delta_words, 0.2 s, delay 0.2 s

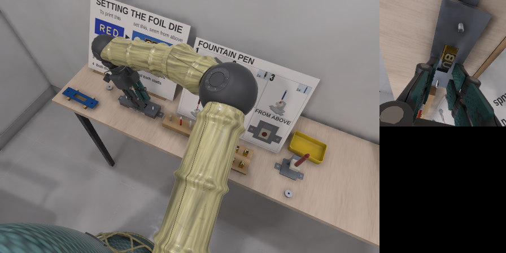R -153 746 557, 38 91 -18, 42 0 91, 26. Base. Camera 801, 4 86 51, 100 -5 0

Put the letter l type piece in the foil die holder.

R right 12 up 43 near 8 tipaway 1 cw 5 tipleft 1 B500500500
